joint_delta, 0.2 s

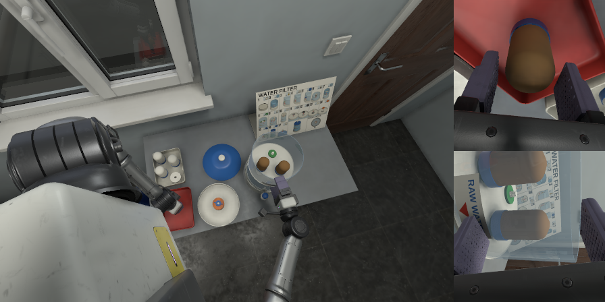R joints 12 3 -36 64 104 -42 -16, 444 85 1033, 27 95 -17, 5 17 98, 94. L joints -19 43 -66 96 -2 -49 98, 21 255 864, 0 0 -100, -41 91 0, 58. Torso joints 696. Base. Head 60 69. Camera 188 48 1819, 18 31 -93, 87 -50 0

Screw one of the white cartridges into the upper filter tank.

R499503496500492507504500 L486526507555500472503500 B500500500 E499500
